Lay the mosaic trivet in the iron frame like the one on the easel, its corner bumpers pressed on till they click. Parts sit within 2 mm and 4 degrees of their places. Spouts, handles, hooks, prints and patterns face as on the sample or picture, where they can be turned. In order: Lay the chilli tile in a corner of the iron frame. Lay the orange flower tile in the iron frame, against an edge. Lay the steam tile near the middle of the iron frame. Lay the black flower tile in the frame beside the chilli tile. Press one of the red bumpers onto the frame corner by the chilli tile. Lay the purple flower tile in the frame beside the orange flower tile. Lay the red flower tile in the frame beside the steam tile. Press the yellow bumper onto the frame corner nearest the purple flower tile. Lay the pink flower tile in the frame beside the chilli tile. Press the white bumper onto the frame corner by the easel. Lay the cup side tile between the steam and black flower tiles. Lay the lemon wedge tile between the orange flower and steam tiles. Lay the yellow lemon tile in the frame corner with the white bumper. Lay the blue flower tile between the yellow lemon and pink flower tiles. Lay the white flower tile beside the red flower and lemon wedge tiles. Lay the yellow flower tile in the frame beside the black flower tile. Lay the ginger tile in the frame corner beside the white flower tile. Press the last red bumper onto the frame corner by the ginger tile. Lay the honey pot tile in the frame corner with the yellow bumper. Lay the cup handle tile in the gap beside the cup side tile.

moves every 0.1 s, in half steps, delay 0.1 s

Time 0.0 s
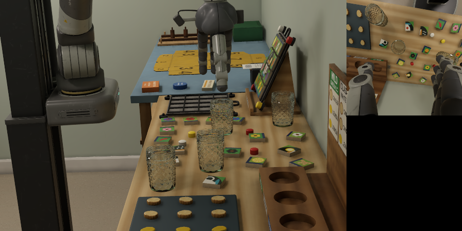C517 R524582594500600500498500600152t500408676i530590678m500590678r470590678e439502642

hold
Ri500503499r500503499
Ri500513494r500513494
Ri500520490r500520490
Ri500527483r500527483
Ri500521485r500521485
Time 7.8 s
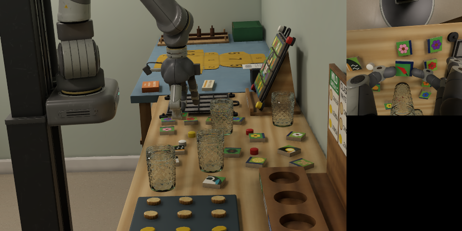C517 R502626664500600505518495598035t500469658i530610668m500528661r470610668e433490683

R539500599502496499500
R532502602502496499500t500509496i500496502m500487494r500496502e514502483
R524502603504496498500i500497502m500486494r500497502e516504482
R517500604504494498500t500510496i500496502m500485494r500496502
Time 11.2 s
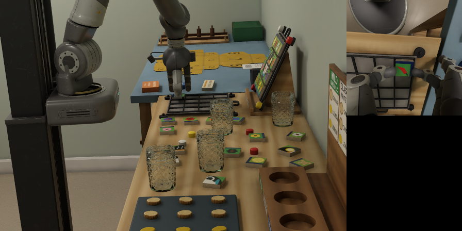C517 R499635746500600504505496600035t500469658i530595676m500528661r470595676e459496685

Rt500496500m500504500
Rt500494500i500509496m500507500r500509496
Ri500519490r500519490
Ri500520488m500503499r500520488
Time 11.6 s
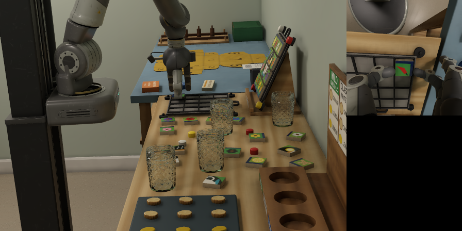C517 R499635746500600504505496600046t500464658i530604672m500534661r470604672e459496685

Ri500516489r500516489
Ri500512491r500512491
R500498500i500508493r500508493
R499484498i500505496r500505496
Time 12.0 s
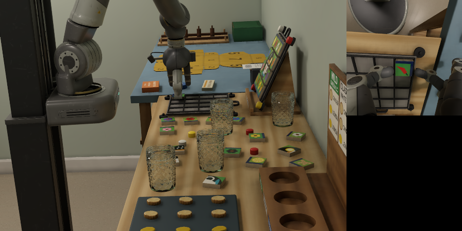C517 R499635746500600504505496600048t500463658i530622659m500535660r470622659e459496685

R503468492500502500500
R513460466500506500500
R525464439502512499500
R535476415502516499500
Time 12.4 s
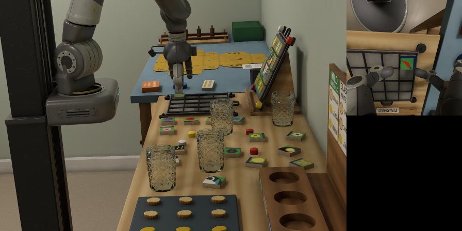C517 R502628739501600505510495599048t500463658i530625657m500535660r470625657e448492684

R538488402502518499500e463492486
R540496397502518499500
R542500396502518499500
R542500396502518499500
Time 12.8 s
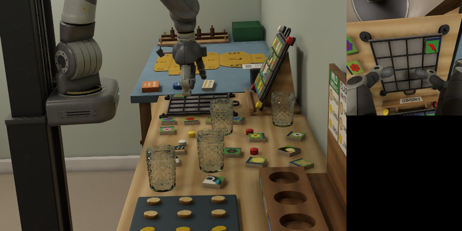C517 R510626717502600507523492597048t500463658i530625657m500535660r470625657e442491680

R541500399502518499500
R540500397502518499500
R540500397502518499500
R540506402502518499500
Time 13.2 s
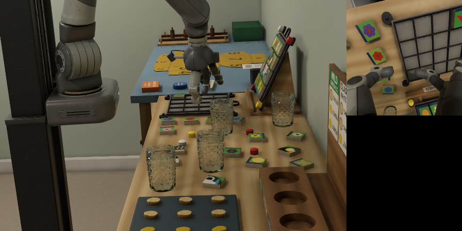C517 R520626694504599510536490593048t500463658i530625657m500535660r470625657e444493673

R535514410502518499500
R525522437500512500500
R514524468499506498500
R505516491
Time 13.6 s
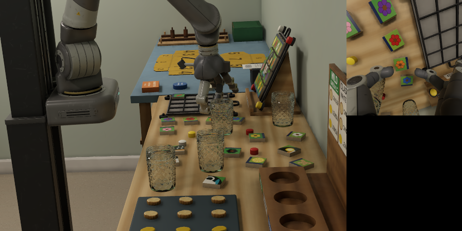C517 R525631680505599511544488589048t500463658i530625657m500535660r470625657e449496663

R500506500
R500500500
hold
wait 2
R500508500
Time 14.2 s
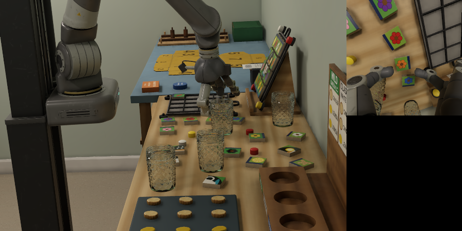C517 R525631680505599510545488589048t500463658i530625657m500535660r470625657e449496663

R500516500
R500526500499498503500
R500532500
R502528499
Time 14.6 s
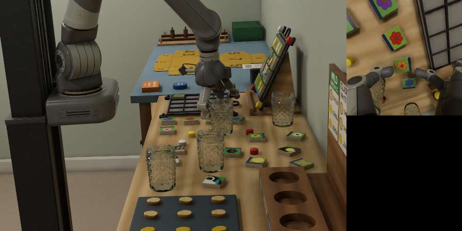C517 R525636679504599510544489589048t500463658i530625657m500535660r470625657e453498661

R500520500
hold
R500502500
hold
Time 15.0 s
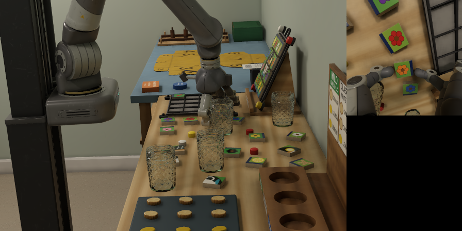C517 R526639679504599510544489589048t500463658i530625657m500535660r470625657e455499660

hold
Rt500505500m500495500
hold
Rm500495500
Rt500506499m500495500
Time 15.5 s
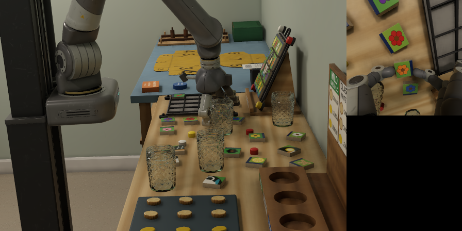C517 R526639679504599510544489589039t500467658i530625657m500530660r470625657e455499660

Rt500506499m500495500
Rt500502499m500496499
Rt500506497i500497503m500489495r500497503
Rt500510496i500493506m500483492r500493506
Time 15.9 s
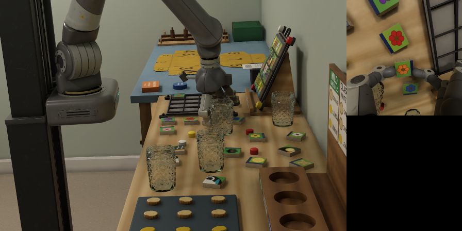C517 R526639679504599510544489589038t500468658i530624658m500530660r470624658e455499660

Rt500511495i500492507m500482491r500492507
Rt500511495i500492506m500481492r500492506
Ri500492506r500492506
Ri500492506r500492506
